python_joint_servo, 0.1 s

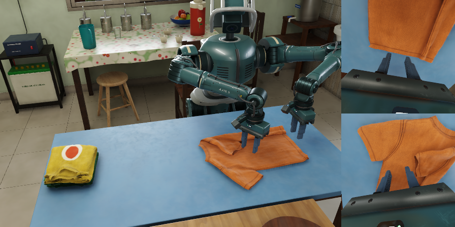R joints 109 19 -112 76 111 -81 -71, 532 -92 879, 0 -2 -100, -84 -55 1, 38. L joints 109 32 -108 94 -75 81 -31, 482 132 872, 0 1 -100, -100 0 0, 38. Torso joints 264. Base. Camera 1357 -531 1578, -84 14 -52, 19 98 -4
right.servo_j([1.905, 0.329, -1.949, 1.331, 1.939, -1.416, -1.242])
right.gripper.move(0.038)
left.servo_j([1.903, 0.550, -1.892, 1.644, -1.301, 1.420, -0.542])
left.gripper.move(0.038)
torso.move(0.264)
base.move(0.000, 0.000, 0.000)

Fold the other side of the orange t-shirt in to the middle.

right.servo_j([1.887, 0.316, -1.945, 1.266, 1.936, -1.428, -1.287])
left.servo_j([1.890, 0.530, -1.890, 1.595, -1.301, 1.424, -0.568])
